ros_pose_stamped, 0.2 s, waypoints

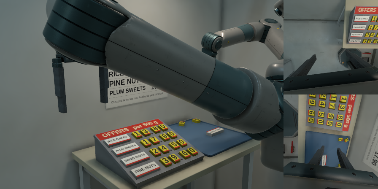R 532 -219 244, 31 -4 -95, 94 -15 31, 55. L 500 417 336, 0 0 -100, 0 -100 0, 128. Base. Camera -121 850 510, 67 -72 -20, -73 -68 -2
right_pose: {position: {x: 0.5325, y: -0.2186, z: 0.2436}, orientation: {x: 0.751, y: 0.642, z: 0.103, w: 0.118}}
right_gripper: {position: 0.0550}
left_pose: {position: {x: 0.5002, y: 0.4175, z: 0.3355}, orientation: {x: 1.000, y: 0.000, z: -0.001, w: 0.001}}
left_gripper: {position: 0.1280}
base: {forward: 0.0000, left: 0.0000, turn_left: 0.000}

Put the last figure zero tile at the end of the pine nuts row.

finished: true
